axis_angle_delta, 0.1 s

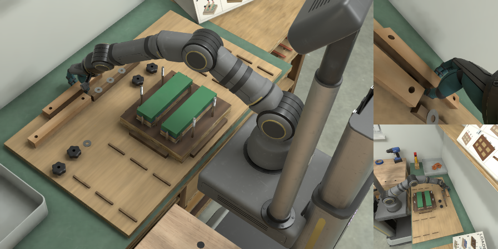R 665 130 33, 0 -1 -100, 100 -1 0, 38, tips 12 14 105, 17 65 105, 3 64 105. Base. Camera -244 928 1326, 34 -53 -78, -80 -59 6

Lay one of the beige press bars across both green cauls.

position: 0.0 0.0 0.0; gripper: 2.8; thumb: 0.0 0.6 0.0; index: 0.0 -0.5 0.0; middle: 0.0 -0.5 0.0
